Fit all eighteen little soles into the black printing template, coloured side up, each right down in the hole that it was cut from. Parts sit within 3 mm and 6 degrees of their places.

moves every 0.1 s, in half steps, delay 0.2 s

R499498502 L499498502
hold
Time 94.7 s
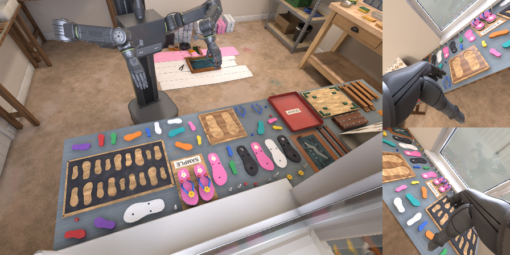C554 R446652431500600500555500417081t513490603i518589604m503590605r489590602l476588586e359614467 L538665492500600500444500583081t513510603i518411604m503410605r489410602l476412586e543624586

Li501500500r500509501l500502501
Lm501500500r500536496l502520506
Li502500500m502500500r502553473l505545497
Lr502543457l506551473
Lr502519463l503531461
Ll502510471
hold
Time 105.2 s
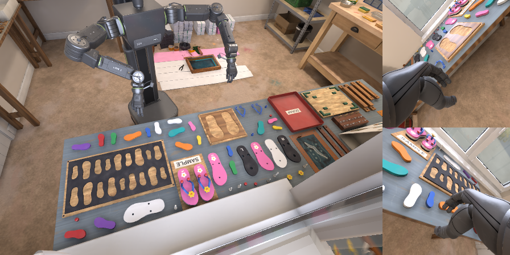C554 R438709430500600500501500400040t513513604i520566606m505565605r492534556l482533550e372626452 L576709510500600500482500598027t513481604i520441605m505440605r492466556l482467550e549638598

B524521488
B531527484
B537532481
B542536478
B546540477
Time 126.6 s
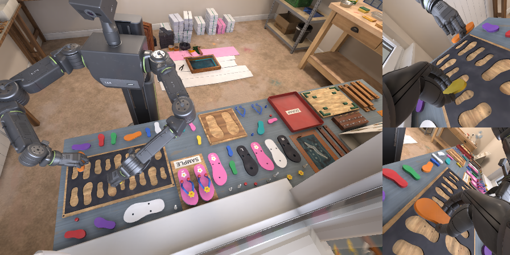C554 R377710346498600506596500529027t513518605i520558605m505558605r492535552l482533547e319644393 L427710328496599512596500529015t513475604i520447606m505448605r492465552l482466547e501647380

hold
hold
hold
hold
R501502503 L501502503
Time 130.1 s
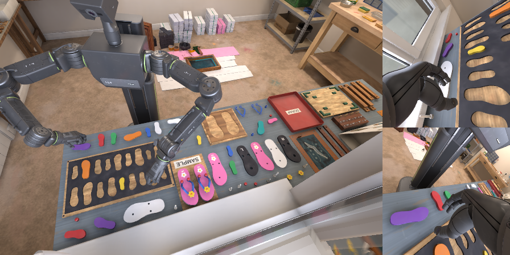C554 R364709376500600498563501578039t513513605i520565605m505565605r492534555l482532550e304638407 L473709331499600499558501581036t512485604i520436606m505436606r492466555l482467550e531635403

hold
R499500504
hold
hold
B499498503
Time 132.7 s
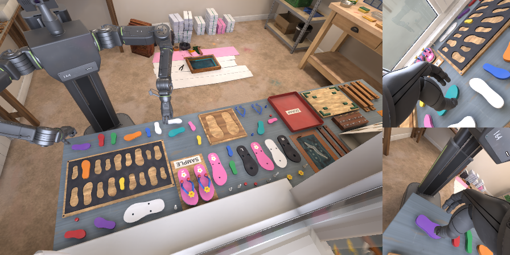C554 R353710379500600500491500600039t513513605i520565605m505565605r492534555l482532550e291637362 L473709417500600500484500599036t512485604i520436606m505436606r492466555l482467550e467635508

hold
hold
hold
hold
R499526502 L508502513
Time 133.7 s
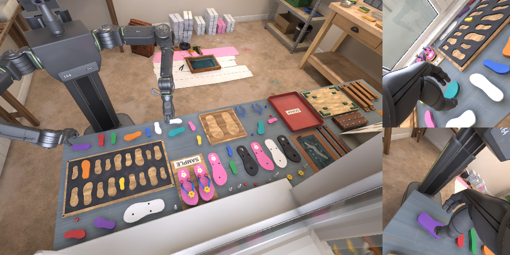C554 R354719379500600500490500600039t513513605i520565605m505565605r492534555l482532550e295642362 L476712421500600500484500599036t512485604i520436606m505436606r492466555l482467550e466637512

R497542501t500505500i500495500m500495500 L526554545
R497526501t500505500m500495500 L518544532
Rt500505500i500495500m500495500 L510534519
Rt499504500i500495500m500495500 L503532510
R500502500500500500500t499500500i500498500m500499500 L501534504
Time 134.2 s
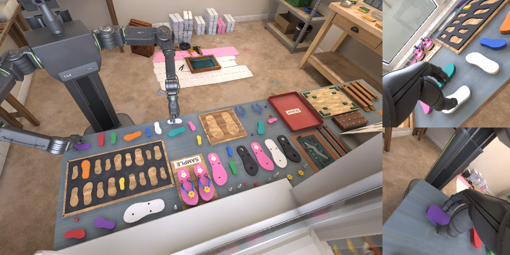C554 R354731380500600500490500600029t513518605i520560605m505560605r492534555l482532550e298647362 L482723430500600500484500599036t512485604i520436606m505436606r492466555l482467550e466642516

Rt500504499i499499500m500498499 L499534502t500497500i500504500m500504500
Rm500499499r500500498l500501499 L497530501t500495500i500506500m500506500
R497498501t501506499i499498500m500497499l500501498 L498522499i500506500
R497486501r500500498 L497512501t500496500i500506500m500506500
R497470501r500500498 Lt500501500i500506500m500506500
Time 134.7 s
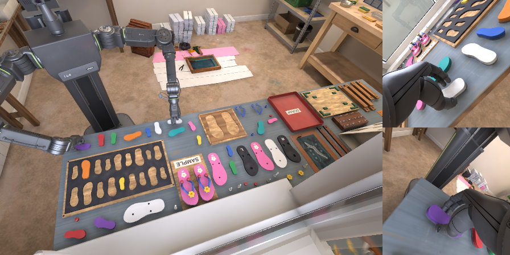C554 R354731380500600500490500600027t513519604i520559606m505558605r492534554l482533549e298647362 L483730431500600500484500599029t512482604i520441606m505440606r492466555l482467550e466644514

R497446501t500504499l500500499 Lt500499500i500502500m500501500
R500424500 Lt501496499i499502499m500501499r500500499l500500499
R505406493500506500500e481454500 Lr500500498l500500498
R513400481500514500500 L497498501t501494499i500503499m500502499
R525422465498528499500 L498486499r500500498l501500498
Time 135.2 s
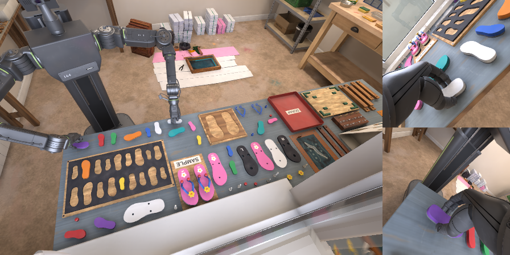C554 R354722380500600500490500600026t513520604i519558606m505557605r492534552l482533547e294642362 L483731431500600500484500599025t513482604i520444606m505443606r492466555l482467549e466645514

R538452448499540497500 L498470499
R544480435499548497500 L498444499
R548492430497552497500e516500497 L496424501e497470527
R548498430497552497500e519504494 L481406493500508500500
R548498430496554494500e518502496 L460400486498518499500
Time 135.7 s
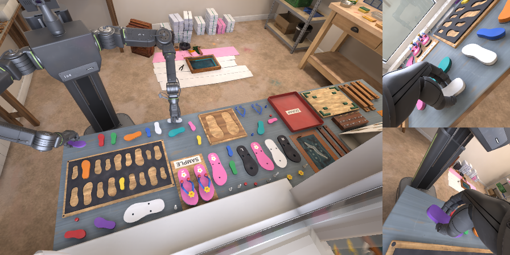C554 R361710370501600499514501599025t513520604i519558606m505557605r492534552l482533547e293638362 L483726431500600500483500599024t513481604i520444605m505443605r492466552l482467547e466642517

R548500430498554495500e520506497 L424422469498536499500
R548500430498554495500e522506497 L393450455497550497500
R550500431498552495500e524508498 L371478445497560497500
R551500429496552494500e524508498 L362490440497566497500
R550500431496552494500e526508499 L360498441497566497500
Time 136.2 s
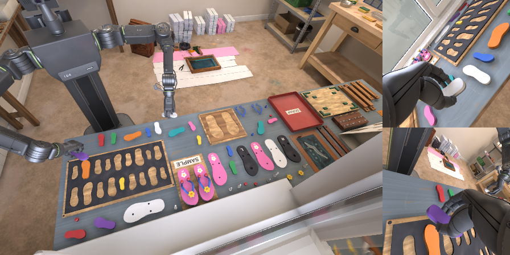C554 R371710356502600497550501587025t513520604i519558606m505557605r492534552l482533547e298639362 L470710426501600499504501600024t513480604i520444605m505443605r492466552l482467547e466638517

R548500432496552494500e529510497 L358500441498568495500
R539500444498544495500e526504499 L358500441498566495500
R527500459498532495500 L358500441498566495500
R514500478499520497500 L360500441498566495500
L363500444498564495500
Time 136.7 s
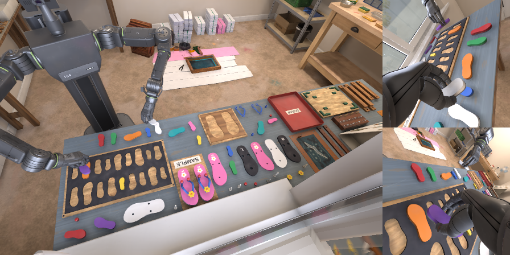C554 R380710343504600495575501567025t513520604i519558606m505557605r492534552l482533547e302640361 L445710414504600496545502589024t513480604i520444605m505444605r492466552l482467547e467638503

L385498454499554497500
L414498467499540497500e483506422
R499498502 L451498482
L477498492498510499500
hold
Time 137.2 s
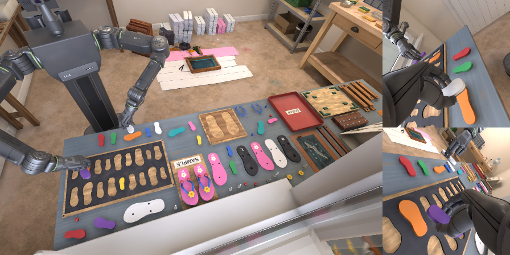C554 R382710340504600494580500560025t513520604i519558606m505557605r492534552l482533547e303640361 L420710403505600494577500564024t513480604i520444605m505444605r492466552l482467547e465639483

hold
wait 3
R501500503
hold
hold
Rt499503500i500498499
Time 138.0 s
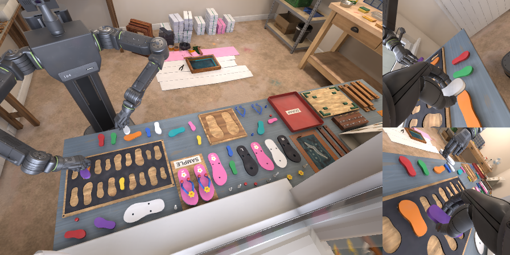C554 R382710340505600494580500560025t513520604i519558606m505557605r492534552l482533547e303640361 L417710402505600493580500560024t513480604i520444605m505444605r492466552l482467547e464639480

hold
hold
B501502498
B506509493
B512519486
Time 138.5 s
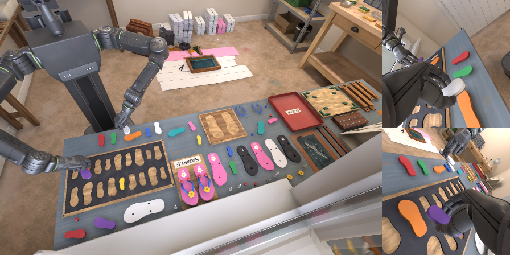C554 R382710340505600494580500560025t512519605i520558605m505557605r492534552l482533547e303640361 L417710402505600493580500560024t513480604i520444605m505444605r492466552l482467547e464639480

B518529479
B524537473
B529544468
B533550463
R499498502 Lt499496500r500499499 B536554459
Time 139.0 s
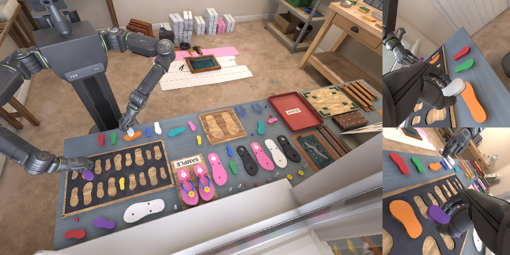C554 R388710338504600493584500554025t512519605i520558605m505557605r492534552l482533547e312640365 L427710398505600493584500555024t513480604i520444605m505444605r492466552l482467547e482639471

B538557457
B539557457
B538556458
B536553460
B532549463
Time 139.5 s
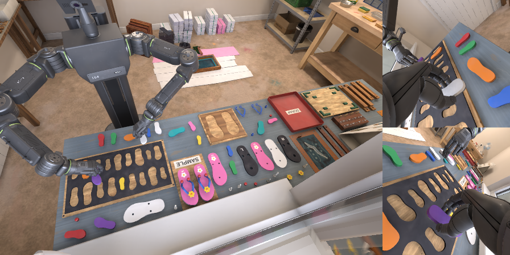C554 R400710333503600493591500541025t512519605i520558605m505557605r492534552l482533547e329640371 L448710386503600492591500541024t512480605i520445605m505443605r492465552l482467547e514639449

L497498503t501495499i499502500 B528542468
Rt501505499 B523535474
B517526481
B510517487
hold
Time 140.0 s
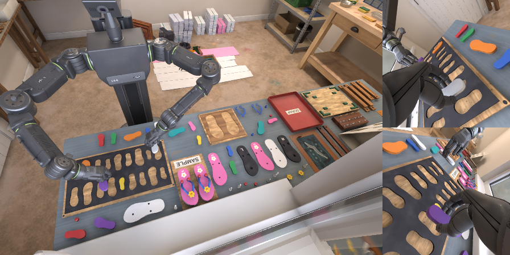C554 R410710327502600493595500530025t513520605i520558605m505557605r492534552l482533547e342640374 L463710375502600492595500530023t512480605i520444606m505443605r492465552l482467547e534639432

hold
hold
hold
hold
hold
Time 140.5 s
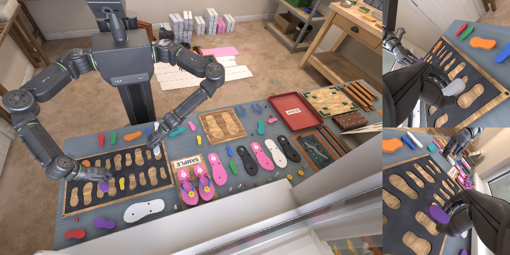C554 R409710327502600493596500528025t513520604i520558605m505557605r492534552l482533547e343640374 L464709374503600491596500529023t512480605i520444606m505443605r492465552l482467547e535639430

hold
hold
hold
hold
hold
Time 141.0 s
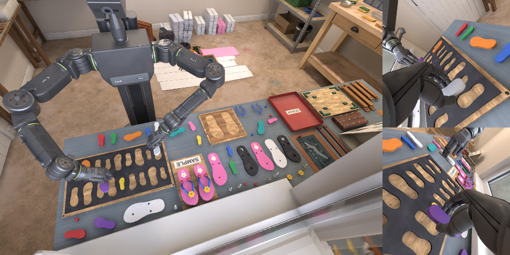C554 R410710327502600493596500528025t513520604i520558605m505557605r492534552l482533547e343640374 L464710373502600491596500529023t512480605i520444606m505443605r492465552l482467547e535639430

R508524503500498500500 L499524508500496500500
R511550504 L497550514502492501500
R515580505498496499500 L496582518502490501500
R514594503 L496594518502490501500
R509578503e532546494 L497578514e489536490
R505550504 L499550510e492522493
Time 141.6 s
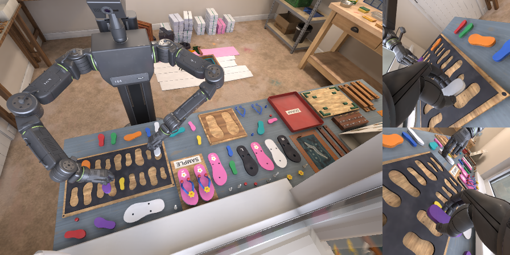C554 R411716327502600493596500529025t513520604i520558605m505557605r492534552l482533547e345644374 L464716375502600492595500532023t512480605i520444606m505443605r492465552l482467547e535642430

R500524506 L497524508e494510494
R499510510 L497510509
R499506510502500501500 L497504509502500501500
R499502510506500502500 L497502509506500502500
R498502506509500503500 L498504506509500503500
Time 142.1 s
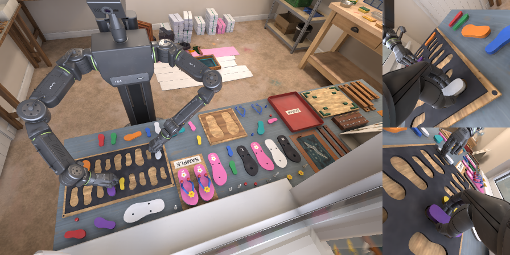C554 R412727328503600492595500530025t513520604i520558605m505557605r492534552l482533547e349650373 L463727377503600493594500535023t512480605i520444606m505443605r492465552l482467547e533647428

R499504502511500504500t500503500i500499500m500499500 L499504502511500504500t501497499m500501500
R500504500511498504500t500501500 L501504498511500504500t500499500i500501500
R501502498t501499500i500501500m500501500 L501502498509500503500t500501500i500499500m500499500
R502500501504500501500t501498500i500501500m500501500 Lt500501500i500498500
R500498500t501498500i500502500m500502500 L500498500t500502500i500497500m500497500
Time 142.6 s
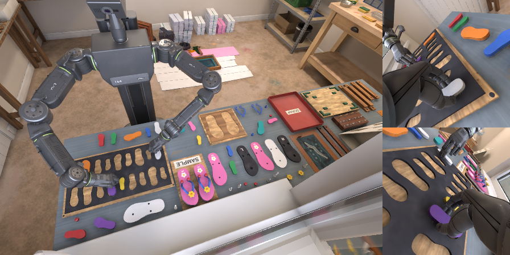C554 R412728328500600499595500531025t513520605i520558605m505558605r492534552l482533547e352652372 L463728377500600500594500535024t512481605i520444606m505443606r492465552l482467547e533649428

R499482502t500497500i500503500m500503500 L500482500t500502500i500496500m500497500
R501458504t500499500i500500499m500501500 L501458503m500497500
R508420520500500500500i500499500m500501500r500500501l500500501e477448500 L507422509500508500500t501507500i500492500m500493500r500500501l500500501e518462515
R517394540t500501500r500500502e464428504 L514396520500520500500t501506500m500493500r500500502e525454526
R532402577500498500500l501499502e459426509 L527404537500540500500t501504500e526466533
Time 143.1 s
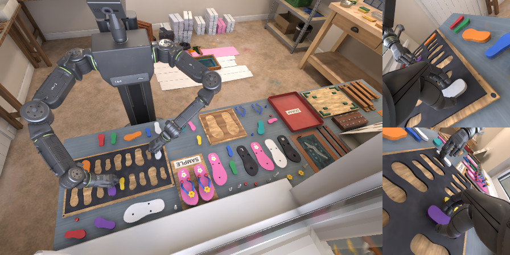C554 R412725328500600500595500530030t513517604i520560605m505560605r492534552l482533547e350648372 L463725377500600502594500535031t512483605i520440606m505440605r492465552l482467547e534647429

R548430610r500500502e464440512 L538432554500558500500r499500502l500500501e525488537
R557464633i500501500r500500502l500500501e475454510 L547464564499570502500l500500501e521506535
R561484643502498501500l500500501e492460506 L551484565499576502500l500500502e518510532
R563494646e509464499 L553494566501576503500r500501501e513510524
R563498646e525462494 L550498567502578501500e508506518
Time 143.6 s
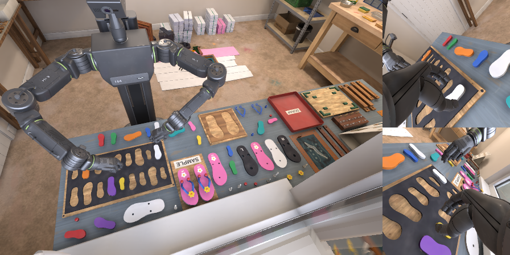C554 R421710346500600499595501531029t513518604i520560605m505560605r492534555l482533549e343635374 L470710385500600501600500502042t513488605i520433606m505433605r491465554l482467549e539643437

R561500645503498499500e536466489 L550500567500578500500e508502513
R561500645e547474487 L550502567500578500500e506498513
R560500647e554488485 L552504568500576500500e502482507
R560500647501496498500e559506483 L552508568500576500500e501464498
R563508646e571524481 L552516568501576498500e499456491
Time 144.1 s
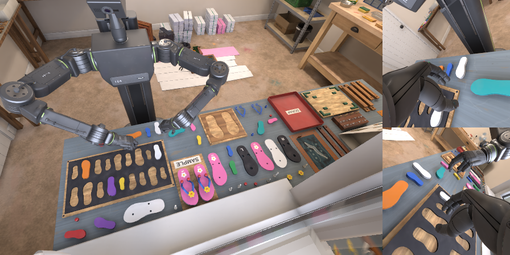C554 R433710375499600499595501532030t513518604i520561605m505560605r492534555l482532550e350628372 L481710398500600500587500450042t513488605i520433606m505433605r491466555l482467550e542643441

R560518641e575550480 L549524564501574498500e492458487
R550534616 L540534555501562498500e491472484
R537542586 L530538541503546499500e494488487
R520536550 L517530525502528501500e495496490
Le496500492
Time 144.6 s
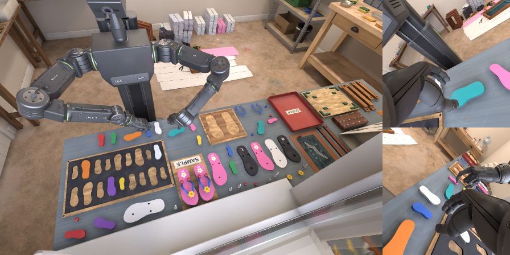C554 R446713402499600500594501534030t513518604i520561605m505560605r492534555l482532550e364637369 L491714411500600499552500415042t513488605i520433606m505433605r491466555l482467550e541636439

hold
L499500502
hold
hold
hold
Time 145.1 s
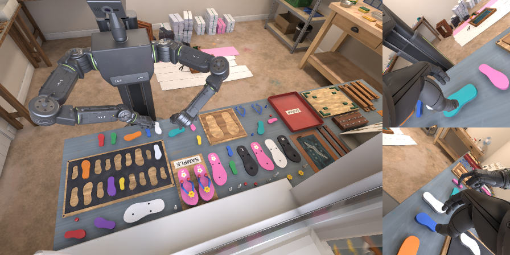C554 R448717407500600500594500534030t513518604i520561605m505560605r492534555l482532550e365641369 L492717413499600500545501411042t513488605i520433606m505433605r491466555l482467550e541636439

hold
R497500501 L497498501
R496500501
hold
L497500501
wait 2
R499514502 L497512501499500497500
R499528504500498500500 L498528499
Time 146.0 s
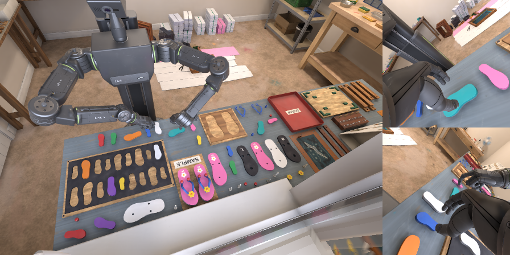C554 R447717407500600500594500534030t513518604i520561605m505560605r492534555l482532550e365641369 L492717413499600500545501411042t513488605i520433606m505433605r491466555l482467550e540636438

R501546504 L498546499
R499554504 L498556499
R499554504 L497554501
R499548504t500503500i500497500m500497500 L499546502t500497500i500503500m500503500
R499536502500500500500t500505500i500495500m500495500 L499534502t500495500i500505500m500505500
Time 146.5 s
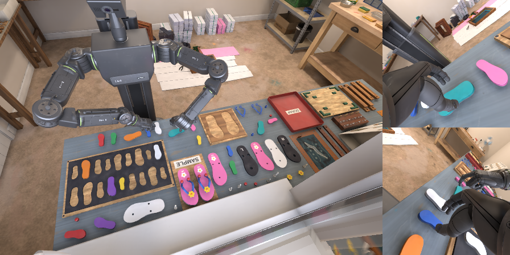C554 R447725407500600500594500535030t513518604i520561605m505560605r492534555l482532550e366648369 L492725412500600500545500411042t513488605i520433606m505433605r491466555l482467550e539641436

R499524502m500495500 L499524502t500495500i500506500m500505500
R497514501t499504500i500495500m500495500 Lt500495500i500506500m500505500
Rt499504500i500495500m500495500 Lt500495500i500507500m500505500
Rt500499500i500495500m500495500 Lt500499500i500502500m500501500
Rt501503499i500499499m500499499 Lt500496499i500503499m500501499r500500499l500500499
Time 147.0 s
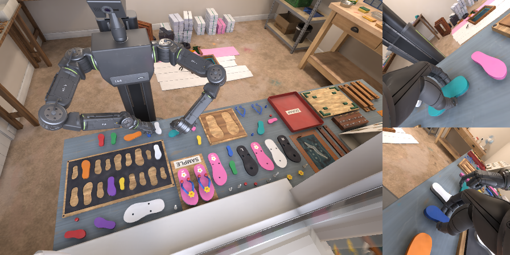C554 R447731407500600500594500535019t513523605i520555605m505554606r492534555l482532550e367652370 L492731413500600500545500411031t513483605i520440606m505439606r491466555l482467550e538643435

Rt501505499m500499499r500500498l500501499 Li500502499r500500498l500500498
R500498500t501507499i500499500m500498499l500501498 Lt500494499i500504499m500503499
R499486502r500500498 L497486501r500500498l501500498
R499468502t500504499r500500498l501500498 L499470502e502480501
R499444502 L499444502
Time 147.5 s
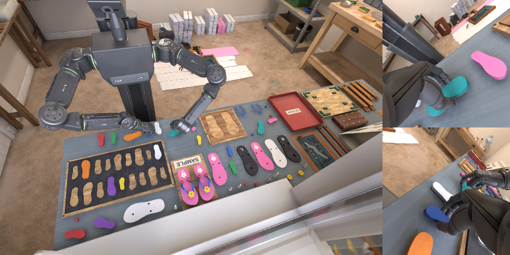C554 R447731407500600500594500535017t513524605i520554606m506553605r492534554l482533548e366652370 L492731413500600500545500411030t513483604i520441606m505440605r491466553l482467548e538643435

R496424501 L497424501500496500500
R484406490500508500500 L487406500498488499500
R468402476500518500500 L473402499498474499500
R440422449498534499500e405444515 L450422497498450499500e513466528
R414452427498548499500e372468531 L430450494498430499500e510478520
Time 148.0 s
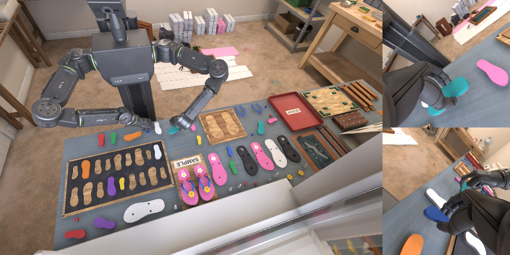C554 R446718406500600500594500533017t513524604i520554606m506553605r492534552l483533547e362641369 L491718412501600499548499412029t513482604i520442605m505440605r492466552l482467547e541636439

R396480412498558499500e353492547 L417478487496416501500e506488513
R389494407498562499500e352504562 L412492484496414501500e501494503
R388498405498564499500 L413498477495416502500e498498495
R388500405498564499500 L415498472495420502500t501496500m500502500r500499499e490494481
R386500402498564499500 L417500464494426504500
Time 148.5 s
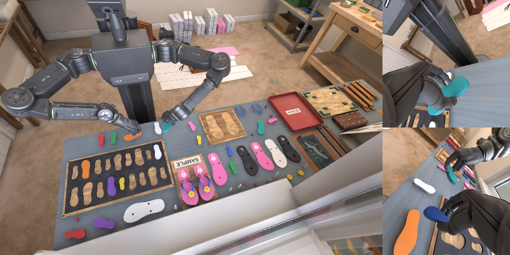C554 R428709390501600499600499498017t513524604i520553606m506553605r492534552l483533547e334638379 L477710410503600497584496446028t513482604i520442605m505440605r492466552l482467547e542632441

R386502402498564499500 L420500456494432504500e476498460
R386502402498564499500 L423500447496438505500
R386502402498564499500 L424498439496444505500
R386500402496564499500 L428498429496452505500
R386500402496564499500 L431500420494460504500
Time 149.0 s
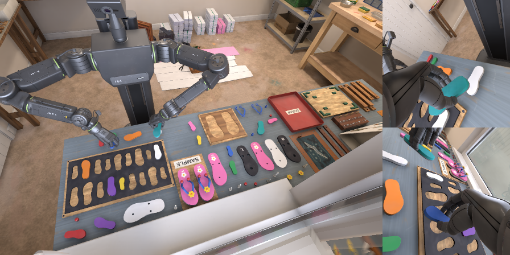C554 R405709370501600498589498454017t513524604i520553606m506553605r492534552l483533547e314640396 L461710401503600496600496493028t513482605i520442605m505441605r492465552l482467547e537630433

R386500402496564499500 L434504412495466502500
R386502404498564499500 L436510405495470502500e423494424
R386500402499564497500 L436524399497474503500e422508427
R391500406499562497500e489498517 L441538398497478501500e421528431
R409498421496552499500 L453554413497484501500e431544443
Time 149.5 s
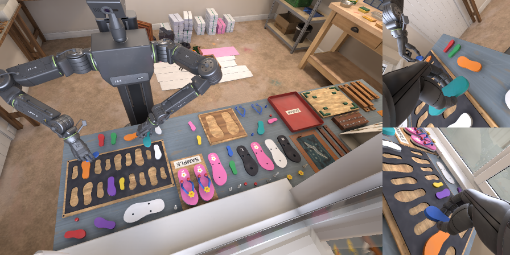C554 R385710352502600496563496423017t513524604i520553606m506553605r492534552l483533547e307641405 L448710386503600495598498518028t513482605i520442605m505441605r492465552l482467547e526628421

R434498442498540499500 L464562434496488501500e443550456
R463498468497524501500 L481550464e466540475
L491528484e481524487
Le493510495
R499498502 L500502500
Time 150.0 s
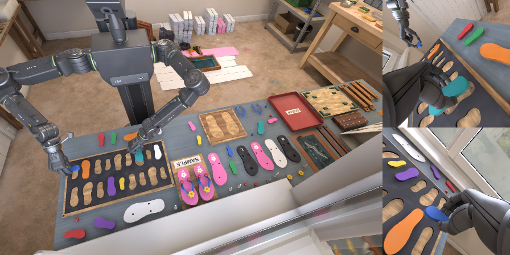C554 R367710336502600495532495406017t513524604i520553606m506553605r492534552l483533547e305640408 L438721369503600494595499530028t513482605i520442605m505441605r492465552l482467547e513636410

hold
hold
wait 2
R505498504 L503498503
hold
hold
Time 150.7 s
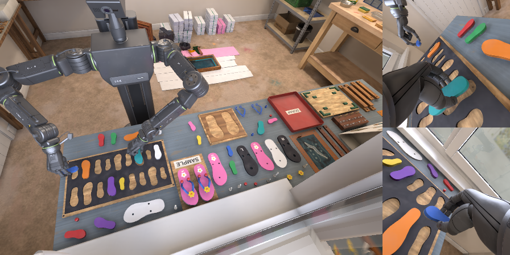C554 R366710336502600495532494405017t513524604i520553606m506553605r492534552l483533547e305640408 L438721369503600493595499530028t513482605i520442605m505441605r492465552l482467547e512636410

hold
hold
R499498502500504500500 L499516504496500501500e497516497
R497498501498512499500e502500494 L497530503494498500500e496528499
R496498501498522499500 L497536503494498500500e496532499
R492498499497532497500 L499528504
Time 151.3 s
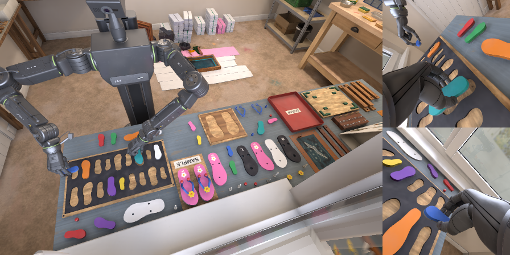C554 R366710336502600494530494405017t513524604i520553606m506553605r492534552l483533547e305640408 L438723369503600492595500530028t513482605i520442605m505441605r492465552l482467547e512638409

R490496499497538497500 L498516506496500499500
R488498498497542497500 L499510510498500499500
R488498498499542497500 L498506512502500501500
R488498498499542497500 L499504510506500502500
R488498498499542497500 L500504506508500503500
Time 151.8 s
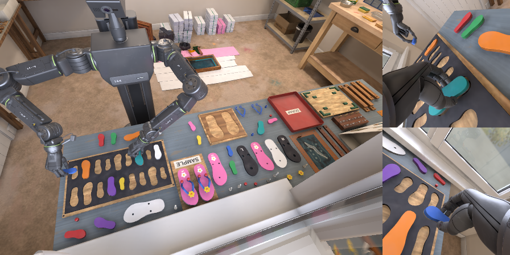C554 R364710335502600493504492400017t513524604i520553606m506553605r492534552l483533547e306640406 L438728370503599490595500531028t513482605i520442605m505441605r492465552l482467547e512641409

R490498499497542497500 L501504503509500503500i499502500m500501500
R488498498497542497500 L502504501509500503500t500499500i500501500
R490498499499542497500 L502502501508500503500t500501500i500499500m500499500
R488498498499542497500 L502502501t500501500i500498500
R488498498499542497500 L502498501t501502500i500497500m500497500
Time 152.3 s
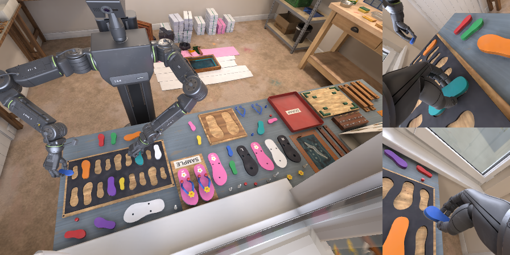C554 R362710334502600491474492404017t513524604i520553606m506553605r492534552l483533547e308641403 L438728370501600496595500531029t513483605i520442605m505440605r492465552l482467547e512643410

R492498499499534497500 L502482501t501503500i500496500m500497500e499486497
R494498500498526499500e510500484 L503458503500502500500t500501500i500499500m500499500
L508422513500512500500t500499500i500499500m500501500r500500501l500500501
R499496502500506500500 L520396528500524500500r500500502
L541406551500546500500t500498500r500501502
